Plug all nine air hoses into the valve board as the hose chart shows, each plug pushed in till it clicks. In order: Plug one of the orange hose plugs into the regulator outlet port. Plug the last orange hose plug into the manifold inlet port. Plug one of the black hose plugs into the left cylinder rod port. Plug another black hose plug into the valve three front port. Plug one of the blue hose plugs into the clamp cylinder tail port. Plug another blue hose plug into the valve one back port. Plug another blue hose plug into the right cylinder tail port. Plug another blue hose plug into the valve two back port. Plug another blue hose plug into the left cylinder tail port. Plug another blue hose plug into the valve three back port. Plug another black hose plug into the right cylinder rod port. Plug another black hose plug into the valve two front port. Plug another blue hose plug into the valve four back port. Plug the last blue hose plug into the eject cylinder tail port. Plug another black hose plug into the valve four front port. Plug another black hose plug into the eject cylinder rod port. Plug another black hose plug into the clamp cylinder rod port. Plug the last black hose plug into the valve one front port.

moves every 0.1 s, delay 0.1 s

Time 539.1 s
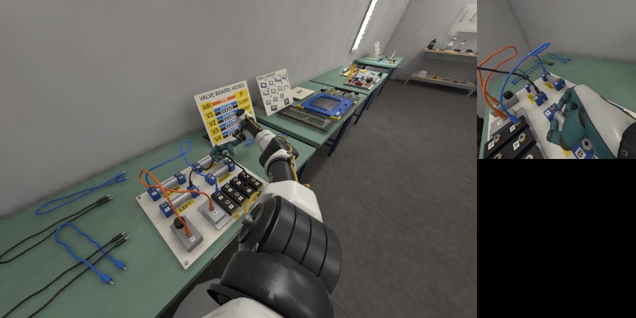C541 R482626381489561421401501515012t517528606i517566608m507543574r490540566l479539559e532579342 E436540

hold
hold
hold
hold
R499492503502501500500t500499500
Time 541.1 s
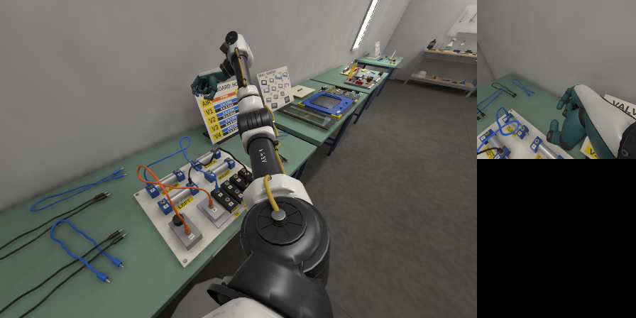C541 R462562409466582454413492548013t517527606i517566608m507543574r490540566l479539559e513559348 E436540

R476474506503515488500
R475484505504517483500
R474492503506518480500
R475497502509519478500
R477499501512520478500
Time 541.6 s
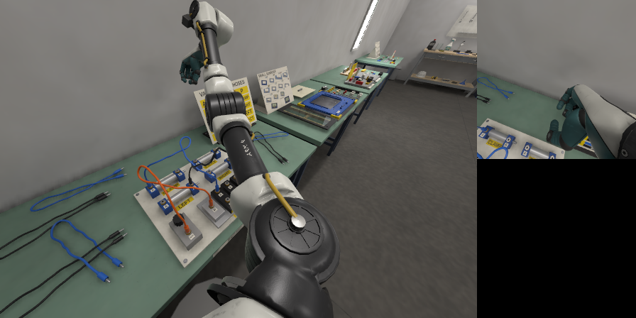C541 R450552413478593469431508572013t517527606i517566608m507543574r490540566l479539559e492546345 E436540

R478500501514520479500
R479502501515518481500
R480503500516517483500
R483503499516514486500
R486503499514510488500
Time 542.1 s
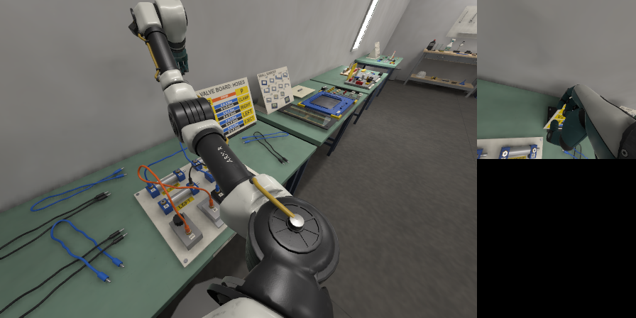C541 R439552416505600498463504593013t517527606i517566608m507543574r490540566l479539559e473548336 E436540

R490502499511507491500
R493501498509505494500
R497500498505503497500
hold
hold
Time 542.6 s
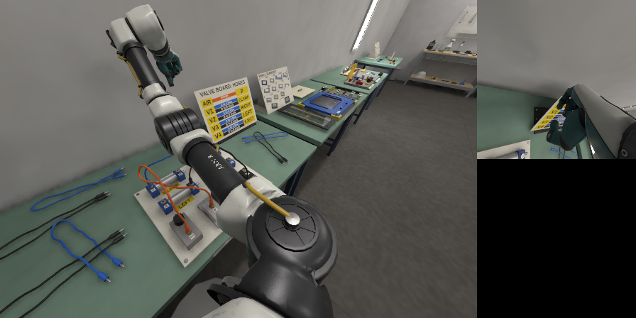C541 R436553417517598512473493596013t517527606i517566608m507543574r490540566l479539559e465554331 E436540

hold
hold
hold
R501499499
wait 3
B500500501
B502504510
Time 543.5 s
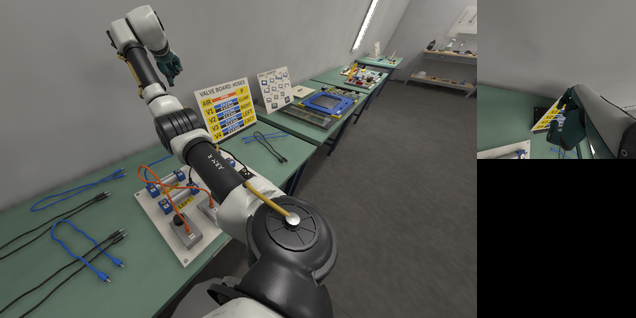C541 R436554417517598512473493596013t517527606i517566608m507543574r490540566l479539559e465553331 E436540

B506510527
B509517543
B512521555
B513524561
B512523559
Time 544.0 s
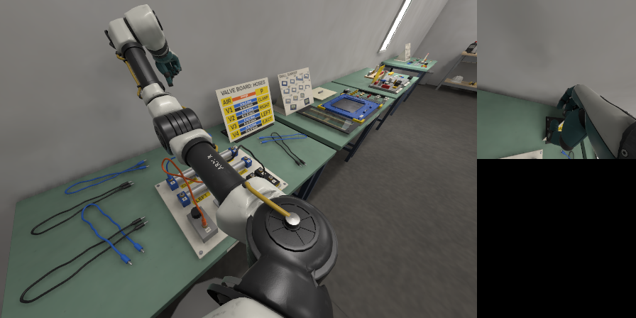C541 R435554416517598512473493596013t517527606i517566608m507543574r490540566l479539559e464553330 E436540

B511520552
B508514538
B504507518
hold
hold
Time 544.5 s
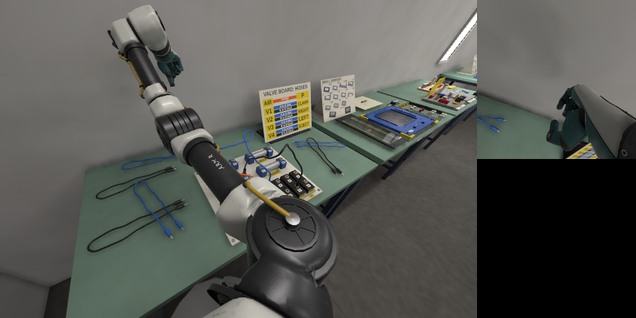C541 R437553417518598512473493596013t517527606i517566608m507543574r490540566l479539559e468554332 E436540

hold
hold
hold
hold
hold
